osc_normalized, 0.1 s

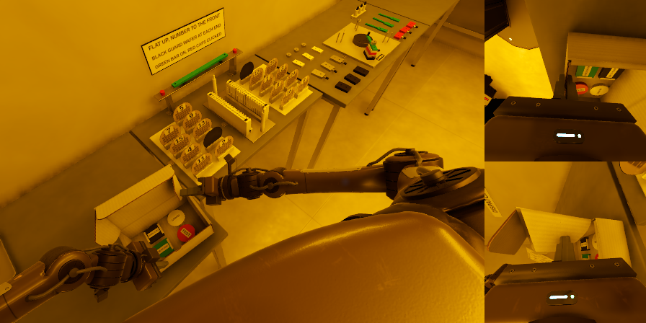R 473 -32 153, 48 81 -33, 6 -41 -91, 0. L 342 104 66, 7 -34 -94, 99 17 1, 3. Base. Camera 115 -34 797, 49 -26 -83, -47 -88 0

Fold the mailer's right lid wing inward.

[0.001, 0.005, 0.000, 0.000, 0.000, 0.000, 1.00, 0.000, 0.000, 0.000, 0.000, 0.000, 0.000, 1.00, 0.000, 0.000, 0.000]
